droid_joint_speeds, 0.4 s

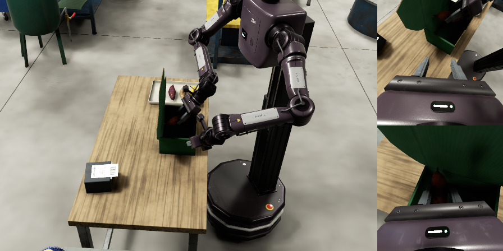R joints 39 21 -93 97 24 -75 -112, 471 36 156, 69 2 -72, 3 -100 0, 40. L joints 27 65 -37 88 -68 20 -162, 463 276 218, 10 -69 -72, -99 -15 0, 55. Torso joints 903. Base. Camera 903 1409 1332, -26 -72 -65, -95 31 3

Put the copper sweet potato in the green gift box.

[0.01, -0.14, 0.01, -0.13, 0.01, -0.07, 0.04, 0.70, 0.00, 0.00, 0.00, 0.00, 0.00, 0.00, 0.00, 0.50, 0.000, 0.000, 0.000, 0.000]
